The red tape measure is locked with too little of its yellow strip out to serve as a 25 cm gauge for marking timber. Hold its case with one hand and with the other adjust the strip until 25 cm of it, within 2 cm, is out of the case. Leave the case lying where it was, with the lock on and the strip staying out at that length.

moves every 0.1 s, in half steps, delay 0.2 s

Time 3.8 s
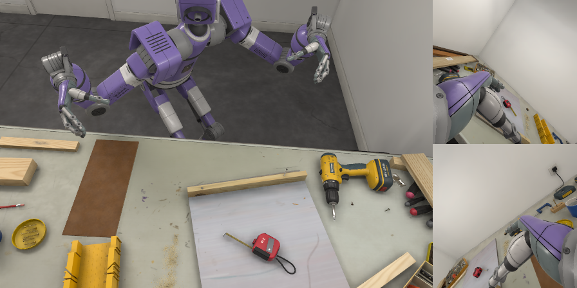C553 R419662396590528465463504407096t515488623i521606624m504606625r487607622e387718464 L579656450426528439436502577096t515512623i521394624m504394625r487393622e588711532

hold
Rm500498500
Ri498500500m500481499r500489501
Ri496500500m500456485r500458494
Ri495500500m502445462r502437467
Rm502460457r503451448
Ri498500500m502484470r502479458
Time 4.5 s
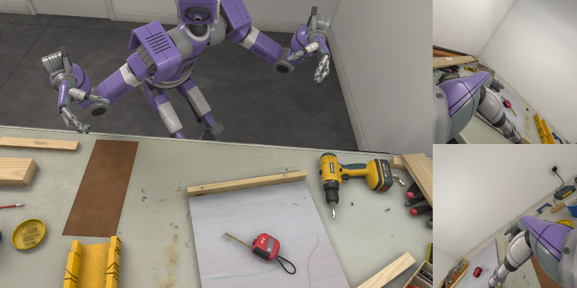C553 R419662396590528465463504407085t515488623i518605624m504571617r487576620e387718464 L579656450426528439436502577096t515512623i521394624m504394625r487393622e588711532

Rm501496488r501497480
Rm500499494r500499493
Rm500500495r500500495
Re505504492
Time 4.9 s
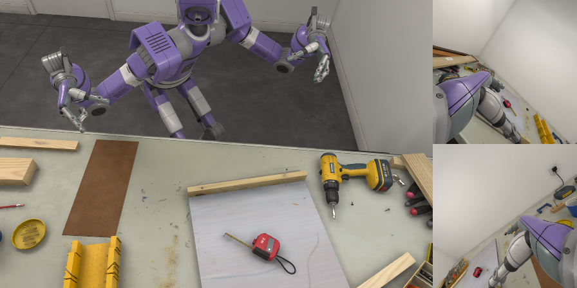C553 R419662396589528465463504407071t515488623i515605624m506543579r490540570e387718464 L579656450426528439436502577096t515512623i521394624m504394625r487393622e588711532

Re513508478
Re517510469
R503500498t500502501i500498501e517508469
R513502487499496505500t500507502i500494502r500500499e509500476
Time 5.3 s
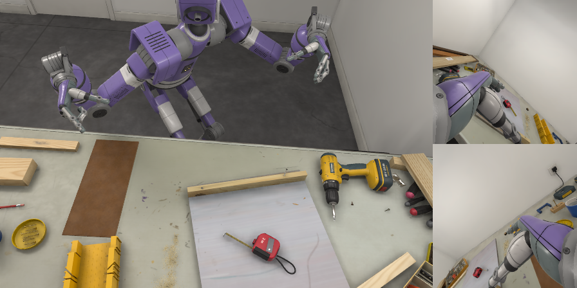C553 R419662396590528465463504407072t515488623i515606624m506544574r490540566e389719462 L579656450426528439436502577096t515512623i521394624m504394625r487393622e588711532

R525502476495492512500t500501500i500499500r500501500
R540506462493488516500r500501500
R553508452492484521500r500500501
R562510444488480523500
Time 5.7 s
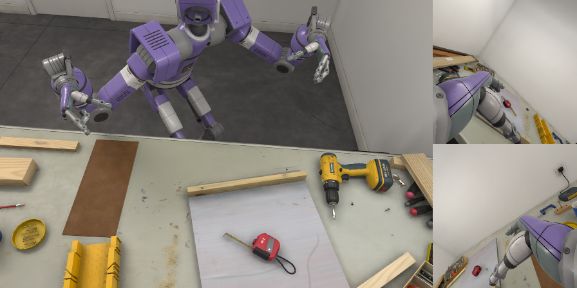C553 R423663392589532468466500406066t515491624i515601625m506544574r490540566e391719457 L579656450426528439436502577096t515512623i521394624m504394625r487393622e588711532

R565514438487480524500e506482459
R569518436485478523500
R571520435483478522500
R572524434479478519500
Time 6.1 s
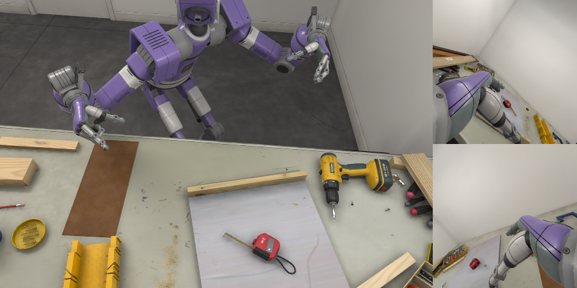C553 R436666380586545478482487402068t515489623i515600626m506544574r490540567e391715450 L579656450426528439436502577096t515512623i521394624m504394625r487393622e588711532

R572528434478478518500
R572532437477478516500
R571536439476478514500
R571538446475478513500
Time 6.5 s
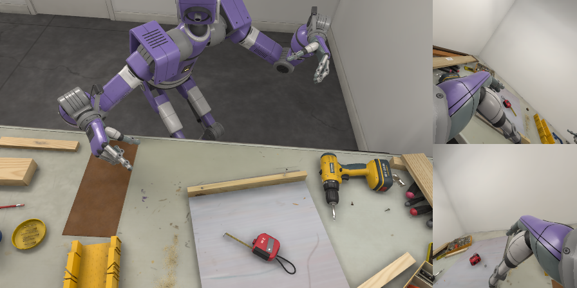C553 R452672366582555486503472404068t515489623i515600626m506544574r490540567e391710443 L579656450426528438436502577096t515512623i521394624m504394625r487393622e588711532

R571542451473480514500
R576546452472480516500
R579546458474480518500
R582544465476484519500
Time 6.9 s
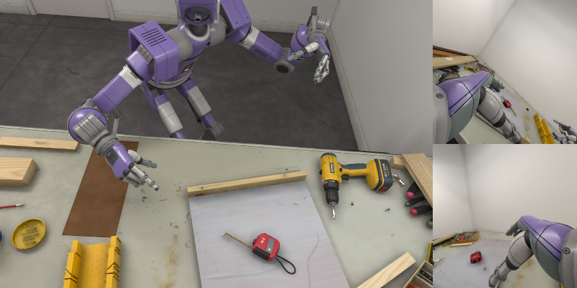C553 R467681355578562488522456413067t515490623i515600626m506544574r490540567e394706436 L579656450426528438436502577096t515512623i521394624m504394625r487393622e588711532

R583544472476486521500
R578538479478488522500
R575536481479490524500
R573534482481492527500e549492457
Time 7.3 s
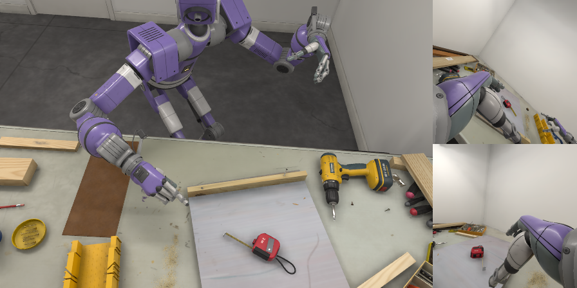C553 R485691348568572486540447425067t515489623i515600626m506544574r490540567e397698427 L579656450426528439436502577096t515512623i521394624m504394625r487393622e588711532

R577532485482494529500e573534459
R583530488482494529500
R583526490482496532500
R579522492483496531500
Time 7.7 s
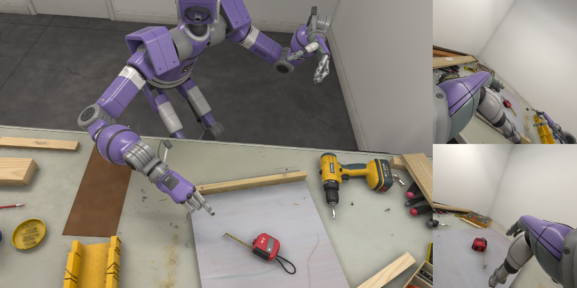C553 R500699344553582480556448435067t515489623i515600626m506544574r490540567e407695418 L579655450426528439436502577096t515512623i521394624m504394625r487393622e588711532

R579520492483496531500
R580522494484498533500
R576520495484498533500
R576518495485498534500
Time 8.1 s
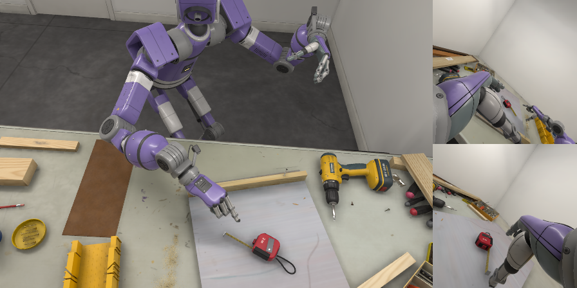C553 R517705342533590471570456444067t515489623i515600626m506544574r490540567e425700411 L579656450426528439436502577096t515512623i521394624m504394625r487393622e588711532

R574518496485498534500
R575518497484498533500
R572518497484498533500
R570516496486498531500
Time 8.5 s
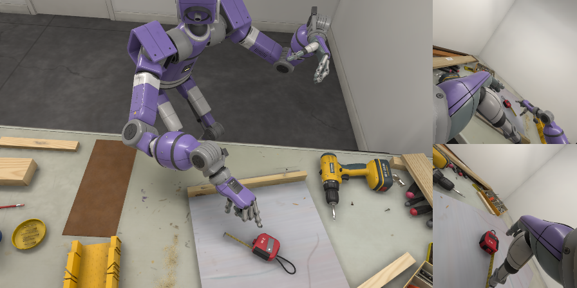C553 R532709340511592462580469449067t515489623i515600626m506544574r490540567e445698407 L579656450426528439436502577096t515512623i521394624m504394625r487393622e588711532

R562514495489498528500
R555512498489498525500
R544510500492498521500
R535508500493498516500
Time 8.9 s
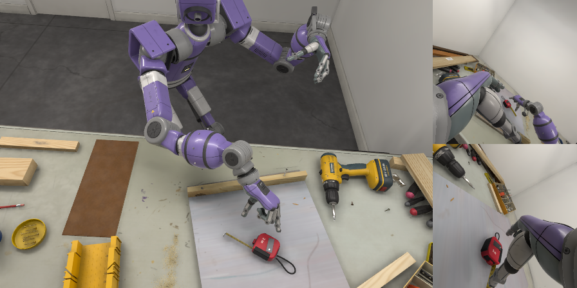C553 R545712339491588453586484452067t515489623i515600626m506544574r490540567e464694407 L579656450426528439436502577096t515512623i521394624m504394625r487393622e588711532

R525506499493500511500
R515504498495500508500
hold
hold
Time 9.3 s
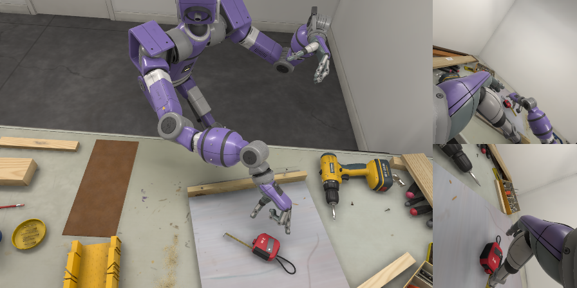C553 R552714338481584448588491454067t515489623i515600626m506544574r490540567e475691409 L579656450426528439436502577096t515512623i521394624m504394625r487393622e588711532

hold
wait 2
R498512489500502500500
R494526478
R493538469499504498500
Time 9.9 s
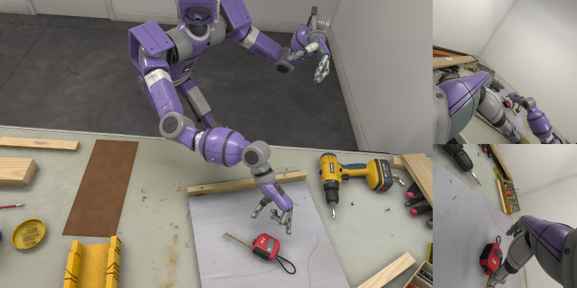C553 R552714338481583448588492454068t515489623i515600625m506544574r490540567e477690409 L579656450426528439436502577096t515512623i521394624m504394625r487393622e588711532

R491544466501504497500
R491542468
R492538475500502500500
R494530482
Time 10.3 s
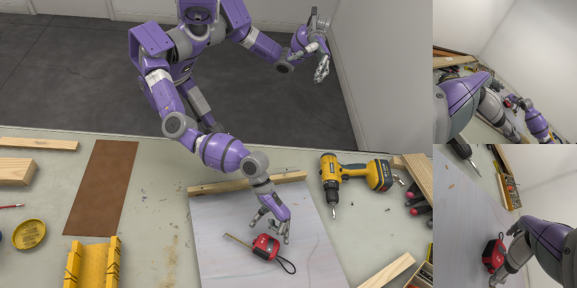C553 R551721332480584449587491451068t515489623i515600625m506544574r490540567e479691411 L579656450426528439436502577096t515512623i521394624m504394625r487393622e588711532

R496520489
R497510495
hold
hold
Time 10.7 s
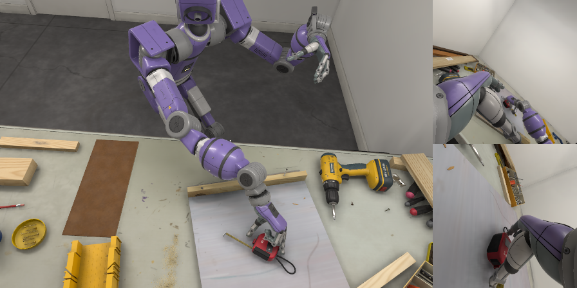C553 R549728328480584449586491451068t515489623i515600625m506544574r490540567e481691412 L579656450426528439436502577096t515512623i521394624m504394625r487393622e588711532

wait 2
Rt500502501i500501500
Rt500510501i500497500
Rt500509501
Ri500496500
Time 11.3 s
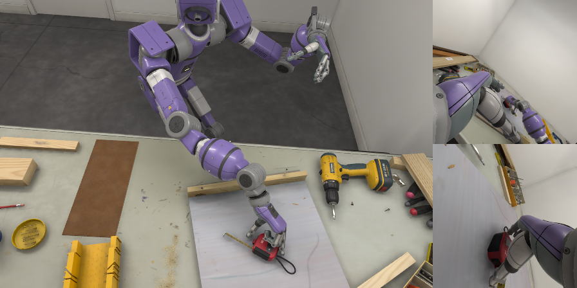C553 R549728328480584449587491451067t515490624i515601625m506544574r490540567e481691412 L579656450426528439436502577096t515512623i521394624m504394625r487393622e588711532

Rt500504500i500496500
Rt500505500i500495500
Rt500505500i500496500
Rt500505500i500496500
Rt500505500i500501500
Rt500509501i500491501r500500499
Rt501524499i501475500m500500497r500500497
Rt502537495i502460495
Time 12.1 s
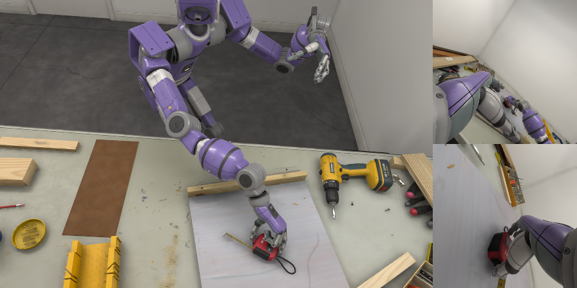C553 R549728328480584449587491451049t515504624i516593625m506544574r490540567e481691412 L579656450426528439436502577096t515512623i521394624m504394625r487393622e588711532

Rt503540493i503459494m500500497r500500497
Rm500500497r500500497
Rm500500497r500500497
Rm500500497r500500497
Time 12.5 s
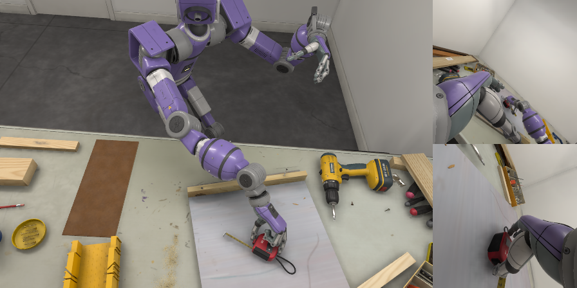C553 R549728328480584449587491451046t515505625i516590626m506544571r490540563e481691412 L579656450426528439436502577096t515512623i521394624m504394625r487393622e588711532

Rm500500497r500501497
Rt502537493i502462494m500500497
Rt501518499i501481500m500500499r500500499
Rt501500500i501500500m500500502r500499502
Rt500499500i500501500
Rt500499500i500502500
Rt500499500i500502500
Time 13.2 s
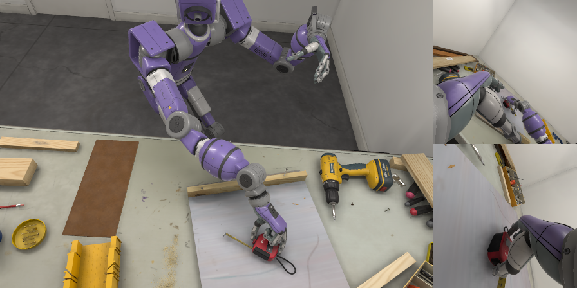C553 R549728328480584449587491451048t515504625i516591626m506544566r490541559e481691412 L579656450426528439436502577096t515512623i521394624m504394625r487393622e588711532

Rt500498500i500502500
hold
Rt500497500i500500501m500500501r500500501
R499500498t500497500i499499500m500500503r500500503
R499500494i499500500m500500505r500500504
hold
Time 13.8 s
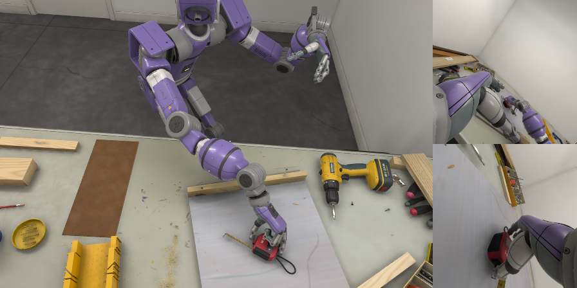C553 R549728328480584449587491451055t515500624i516595626m506544569r490540561e481691412 L579656450426528439436502577096t515512623i521394624m504394625r487393622e588711532

hold
Rr500500501
Rm500500501r500500501
Rt500501500i500502499r500500501
Rt500505500i500497499
hold
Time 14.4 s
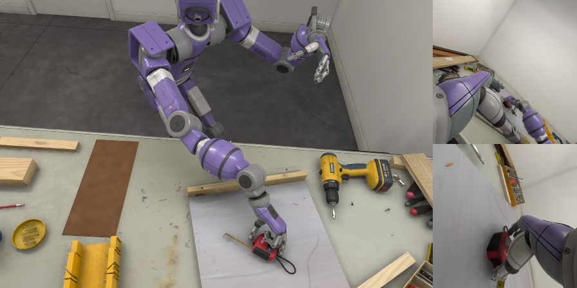C553 R549728327480584449587491451056t515498624i515595626m506544574r490540565e482691412 L579656450426528439436502577096t515512623i521394624m504394625r487393622e588711532

Rt500505500i500494500
Rt500499500i500493500
Rt500502500i500496500
Rt501518500i501483500m500500498r500500499
Rt502535497i502470498m500500497r500500497
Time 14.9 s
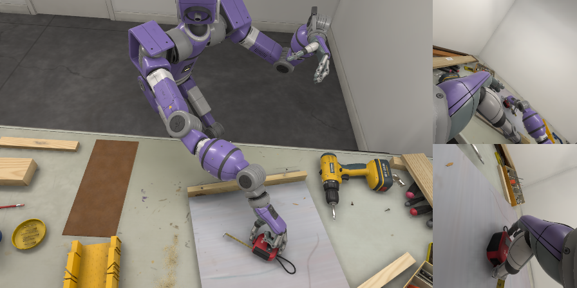C553 R549728327480584449587491451051t515501624i515590625m506544574r490540566e482691412 L579656450426528439436502577096t515512623i521394624m504394625r487393622e588711532

Rt503543494i503461494m500500497
Rt503542493m500500497r500500497
Rt503543492i504460492m500500497r500500497
Rm500500497
Ri503459492m500500497r500501497
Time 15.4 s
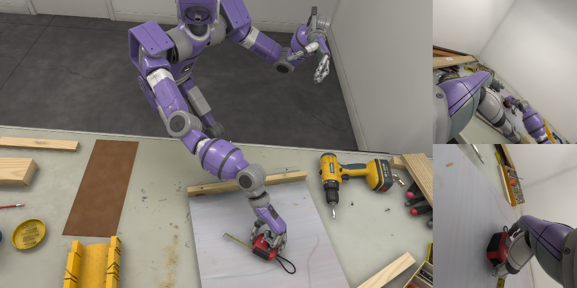C553 R549728327480584449587491451047t515504624i515589625m506544570r490540562e482691412 L579656450426528439436502577096t515512623i521394624m504394625r487393622e588711532

hold
Rm500500497r500501497 Lm500502500
Li498500500m500519499r500511501
Rt503542493m500500497r500501498 Li496500500m500544485r500542494
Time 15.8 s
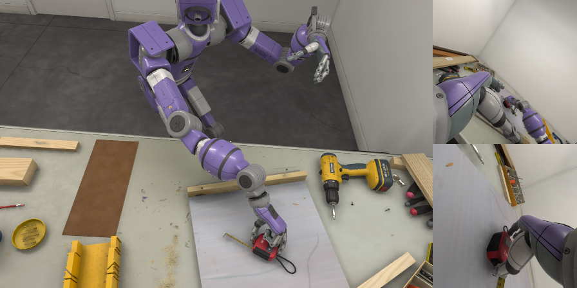C553 R549728327480584449587491451047t515504624i515589625m506544566r490541559e482691412 L579656450426528439436502577096t515512623i521394624m504394625r487393622e588711532

Li495500500m502554462r502563467
Lm502540457r503550448
Li498500500m502517470r502522457
Lr501502478
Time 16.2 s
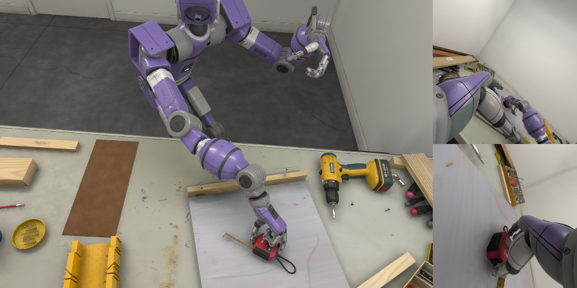C553 R549728327480584449587491451047t515504625i515589625m506544563r490542556e482691412 L579656450426528439436502577076t515512623i517395624m505448598r488451601e588711532

Lm500501494r500500492
Li500501500m500500495r500499496
R500490500 L497500499499502498500t500494501i500506501r500500498
R499474498 L493500497499504494500t500489501i500511501
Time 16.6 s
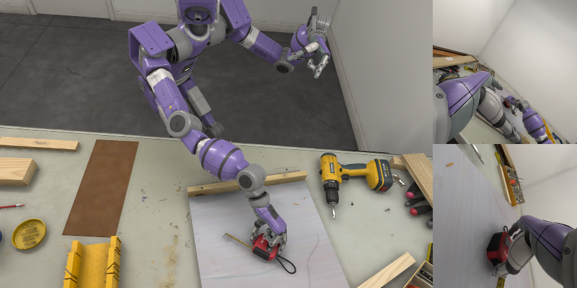C553 R549728327480584449587491451047t515504625i515589625m506544563r490542556e482691412 L579656450426528439436502577072t515512623i515395624m506457577r490460567e588711532

R499450498 L490498494498506489500t500488501i500514501
R500432500 L486498492497508488500t500487500i500514500
R501414502 L485498490496510486500t500488500i500513500
R499400503500498500500 L482498490494512482500t500487500i500513500
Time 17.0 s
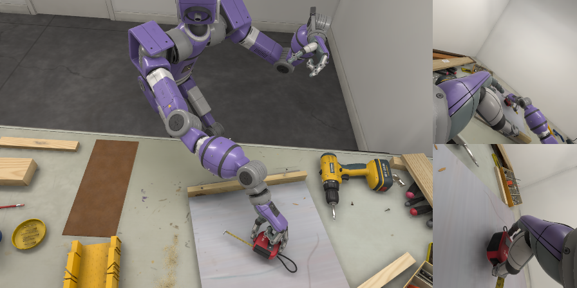C553 R549721327480584449587491451047t515504625i515589625m506544563r490542556e482689411 L578655449426531441439506579053t515500624i515409625m506457574r490460566e588710531

R495398512498492501500 L478498487495514480500t500487500i500512500
R489408528495482503500e457478479 L476498487495514480500t500489500i500505500
R482436536493472504500e439502476 L476496487495514480500t500492500i500504500
R478468546493468504500e432522480 L476498487495514480500t501492499i501512498m500500499r500500499
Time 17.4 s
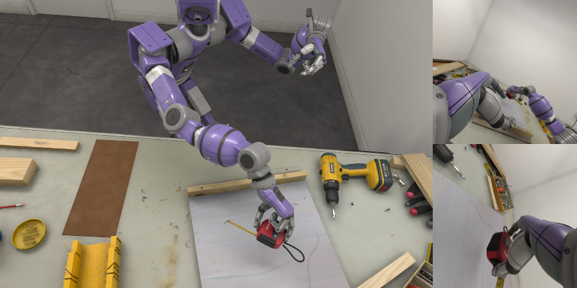C553 R548701329482583447589491455047t516504625i515589625m506544563r490542556e481681409 L574656447425539447449517584029t515484624i516425625m506457574r490460566e588709528

R477492548493466504500 L478498487495514480500t500501500i500502500m500500501r500500501
R477500551491464505500 L478498487494514478500t500495499i500505499m500500501r500500501
R478502550494464506500 L477496488494514478500t499501500i499495501
R478500550494464506500t501542492m500501500r500501499 L477496488495514480500
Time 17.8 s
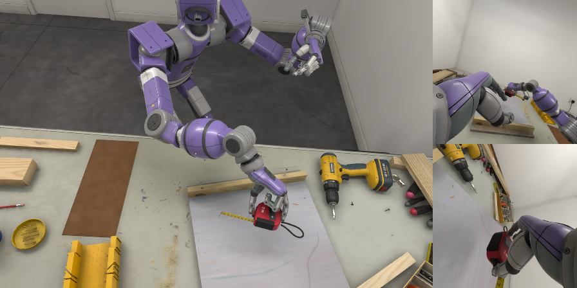C553 R544694338493579439597492478047t516504625i515589625m506544563r490542556e466684405 L569655444427549453462527588019t516478624i516431625m506457574r490460566e588706523

R478502550493464504500 L478498487495514480500
R477502548493464504500 L477498485495514480500
R476502549493464504500 L476498487495514480500
R477500548493464504500 L477498488495514480500
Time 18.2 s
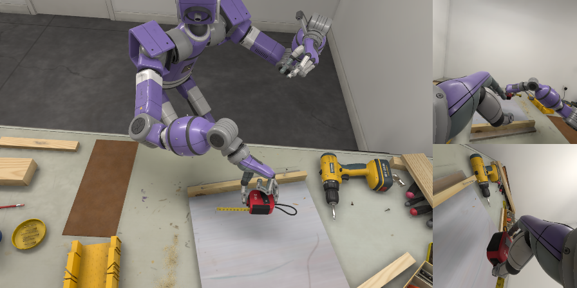C553 R540694349507575434600495505048t515504625i515589625m506545563r490543555e453689404 L564655442431559459476536590021t515478624i515428625m506457574r490460567e588703519

R477500548492464507500 L477498488495514480500
R477500548492464507500 L476496487495514480500
R477502548493464504500 L476496487494514478500
R478500546493464504500 L477498488494514478500
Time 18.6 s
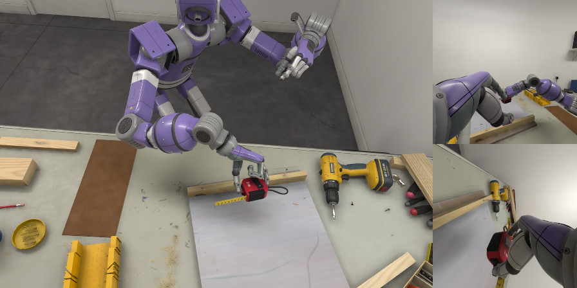C553 R535693360522571433595500532048t515504624i515589625m506545563r490543555e442690404 L559655439436568463492542591021t515478624i515428625m506457574r490460567e588700514

R479500547493464504500 L477498488495514480500
R479500547493464504500 L477498488495514480500
R478502546494464506500 L474498488495514480500
R476500547494464506500e473492505 L474498488495514480500
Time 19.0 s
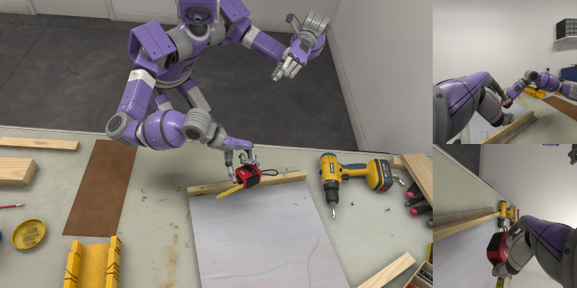C553 R531693370538568437583506556047t515504624i515589625m506545563r490543555e434690406 L554655436444576467509545589021t515478624i515428625m506457574r490460567e587695510

R477500548493464504500e473492505 L476498487494514478500
R477500548493462504500e475494505 L477498488494514478500
R478500546491462505500 L475498489495514480500
R480498544491464505500 L474498488495514480500
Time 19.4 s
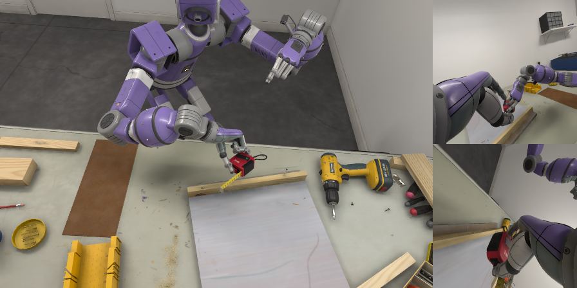C553 R527693381551566445565513575047t515504624i515589625m506545563r490543555e428689407 L549655434453583469526546585021t515478624i515428625m506457574r490460567e586691505

R478500546494466506500 L476500487495514480500
R478500546494464506500 L477498488494514478500
R480498544493464504500 L475498489494514478500
R480498544491464505500 L475498489495514480500
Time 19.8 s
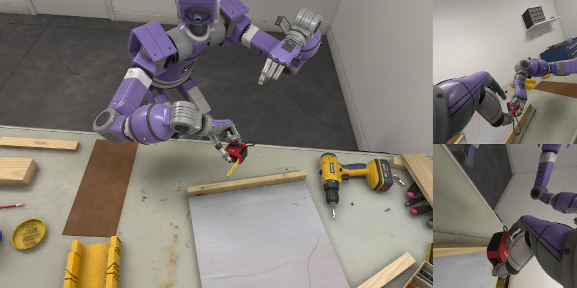C553 R523693391562565456542520589047t515504624i515589625m506545563r490543555e424689408 L544655431463588471542544579021t515478624i515428625m506457574r490460567e584687500

R480498544491464505500 L474500488495514480500
R480498544493464504500 L475498489494514478500
R480498544494464506500 L475498489495514480500e498468492
R481498546492464507500 L475498489495514480500e500466496
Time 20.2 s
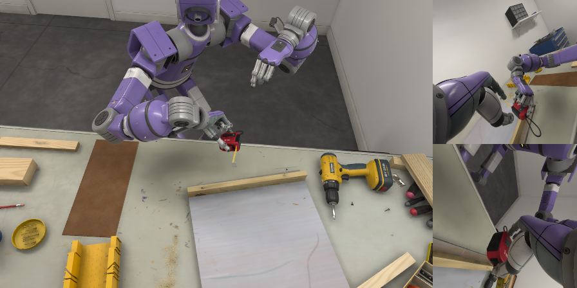C553 R518692401570565470515527595047t515504624i515589625m506545563r490543555e423689408 L539655428475592470557539572021t515478624i515428625m506457574r490460567e582682496

R481498546491466505500 L477500488495514480500e496470493
R480498544493466504500 L474500488495514480500e498466497
R480498544491464505500 L474498488494514478500e500460500
R483498545491464505500 L478498490494514478500e501460502
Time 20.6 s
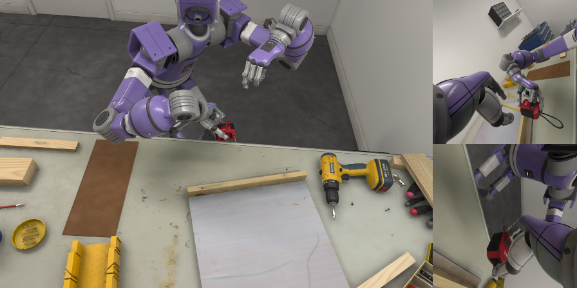C553 R514692412573566485489533594047t515504624i515589625m506545563r490543555e424688408 L534655426486594469570531564021t515478624i515428625m506457574r490460567e581675494

R484498544493466504500e513498495 L478500490493514481500e493468497
R484498540493468504500 L479502489494512482500e490478492
R485496534493472504500t500542492 L481512488496510486500
R488498530496476505500 L486530485498508489500
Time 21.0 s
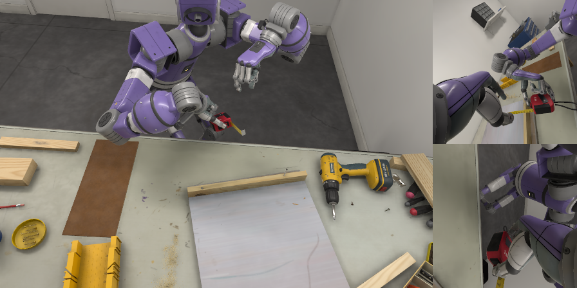C553 R510692422573568500464538586047t515504624i515589625m506545563r490543555e427688407 L529654423498594465580522555021t515478624i515428625m506457574r490460567e580667494

R491498524498482504500 L494536482499504494500
R492500518497486502500 L498534485
R495498512498490501500 L500530488
Rt503541493 L501524490
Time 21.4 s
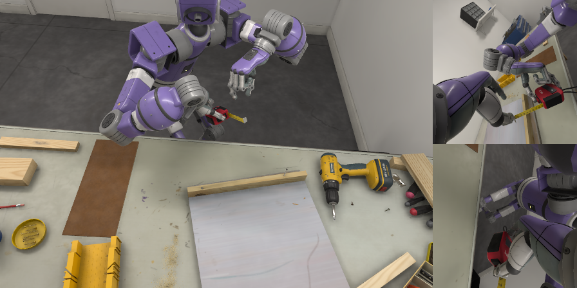C553 R508692429570570510450539577047t513504624i515589625m506545563r490543555e430688406 L527660420503593464584517551021t515478624i515428625m506457574r490460567e578668491

R500500500 L500516493
hold
hold
hold
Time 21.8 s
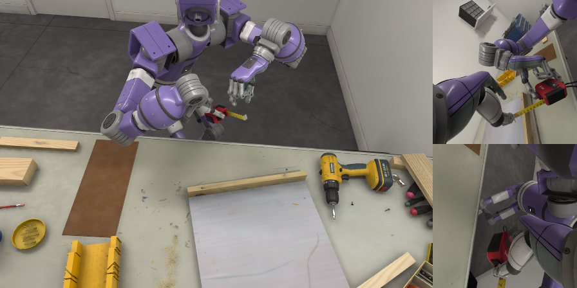C553 R507692430570571512447539575047t513504624i515589625m506545563r490543555e431688406 L527665418503593464584517551021t515478624i515428625m506457574r490460567e578671491

Rt504542493 L503512501498500501500t500497500i500503500
L505528497498498501500t500496500i500505500
L508540493499496503500
L507542491498496504500t500500501i500501499
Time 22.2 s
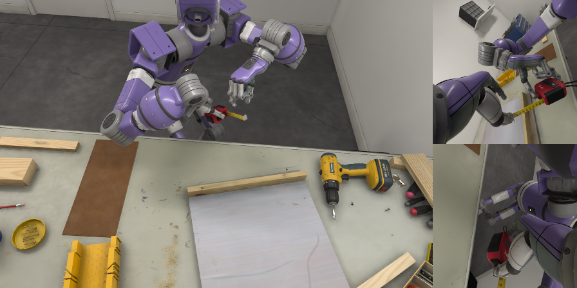C553 R507692430570571512447539575047t513504624i515589625m506545563r490543555e431688406 L527667418502593463584518551019t515477624i515429625m506457574r490460567e579672492

L504540491t501490498i501511497m500500498r500500498
L501534490t500499500i499502500m500499500r500500499
L501526490t500493498i500505499m500499500
L500518493t501482494i502515495m500500498r500500498
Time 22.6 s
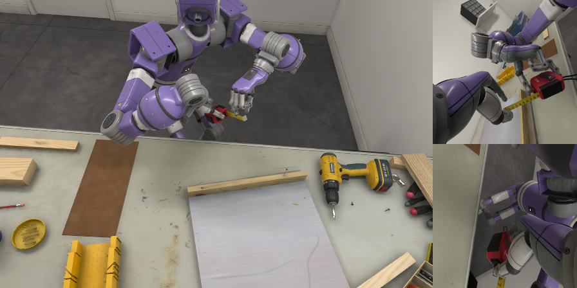C553 R507692430570571512447539575047t514504624i515589625m506545563r490543555e431688406 L528675416502593462583520553009t515470624i516437624m506457573r490460566e580679493

L501510497t500498500i500502500m500501500r500500501
Lt500508503i499492503m500500501
Lt499513504i498487504
Li499494501
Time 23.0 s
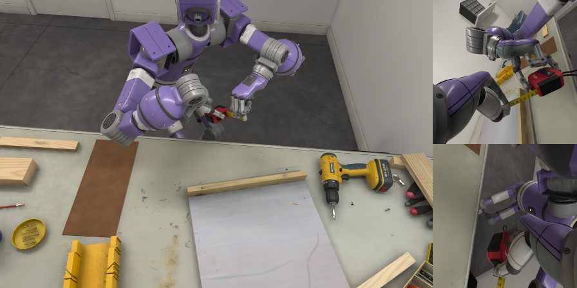C553 R507692430570571512447539575047t514504624i515589625m506545563r490543555e431688406 L528679415502593462583520553000t516462622i516442623m506457573r490460565e580682493

Lt500497500i500503500
Lt500493500i500507500
hold
Rt504542492 Lt500495500i501506500
